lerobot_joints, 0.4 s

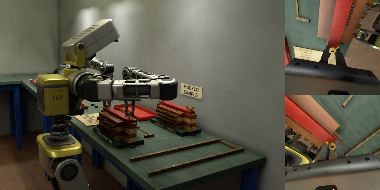R joints 93 39 -82 135 -82 96 41, 283 -106 1024, 1 0 -100, 83 -56 1, 20. L joints 107 51 -97 139 -78 86 -3, 280 155 1019, 0 1 -100, -100 0 0, 20. Torso joints 433. Base. Camera -403 -1316 1400, 52 83 -19, 85 -53 3
{"right_j1.pos": 92.7, "right_j2.pos": 38.8, "right_j3.pos": -81.6, "right_j4.pos": 134.6, "right_j5.pos": -82.0, "right_j6.pos": 95.6, "right_j7.pos": 40.6, "right_grip.pos": 18, "left_j1.pos": 107.0, "left_j2.pos": 50.7, "left_j3.pos": -97.1, "left_j4.pos": 138.6, "left_j5.pos": -78.0, "left_j6.pos": 86.4, "left_j7.pos": -3.3, "left_grip.pos": 18, "t1.pos": 432.7, "forward.pos": 0.0, "left.pos": 0.0, "turn_left.pos": 0.0}

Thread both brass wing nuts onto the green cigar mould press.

{"right_j1.pos": 94.7, "right_j2.pos": 39.7, "right_j3.pos": -81.0, "right_j4.pos": 133.8, "right_j5.pos": -79.5, "right_j6.pos": 96.0, "right_j7.pos": 39.2, "right_grip.pos": 13, "left_j1.pos": 106.8, "left_j2.pos": 50.6, "left_j3.pos": -97.3, "left_j4.pos": 138.5, "left_j5.pos": -78.4, "left_j6.pos": 86.3, "left_j7.pos": -3.3, "left_grip.pos": 14, "t1.pos": 433.6, "forward.pos": 0.0, "left.pos": 0.0, "turn_left.pos": 0.0}
